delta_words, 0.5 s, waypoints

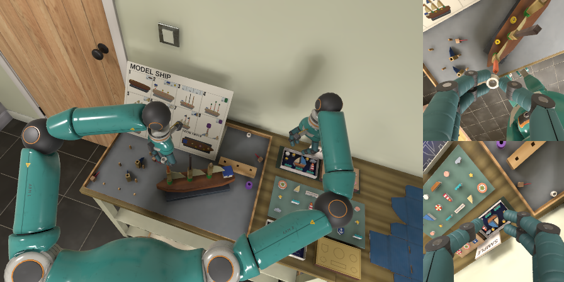R 389 793 519, 0 100 1, -57 -1 82, 29, tips 0 -24 145, 12 23 147, -12 23 147. L -96 761 428, 0 100 3, 71 2 -70, 11, tips 0 16 145, 12 -12 146, -12 -13 146. Base. Camera 1839, 6 83 55, 100 -8 0

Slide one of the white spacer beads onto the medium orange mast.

R away 1 tipaway 0 open 1t500500500i500501500m500500500 L right 8 down 10 away 4 close 11t500489496i500509497m500508497 B500501499
